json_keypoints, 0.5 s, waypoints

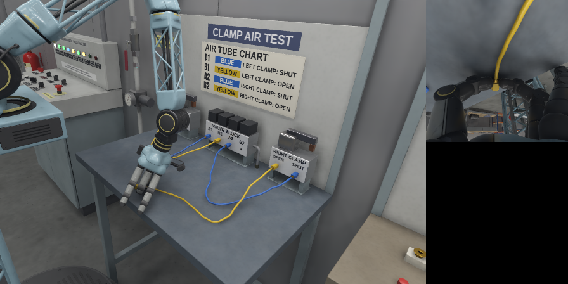R 361 -173 8, -31 27 -91, -74 -67 6, 9, tips 0 -19 157, 30 118 163, 0 13 159, -30 103 173. Camera -47 -886 577, 66 62 -43, 70 -71 5
{"arm": {"points": [397.7, -204.8, 117.8, 371.4, -163.1, 7.4, 349.9, -182.6, 9.1], "thumb": [0.0, -19.3, 157.0], "index": [30.3, 117.6, 162.7], "middle": [0.0, 13.0, 159.3], "ring": [-30.3, 102.8, 173.5]}}

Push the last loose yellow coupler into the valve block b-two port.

{"arm": {"points": [418.7, -220.9, 170.0, 398.0, -176.2, 60.1, 380.2, -185.3, 61.6], "thumb": [0.0, -3.6, 149.0], "index": [30.3, 102.0, 173.2], "middle": [0.0, -9.3, 145.9], "ring": [-30.3, 107.9, 170.5]}}
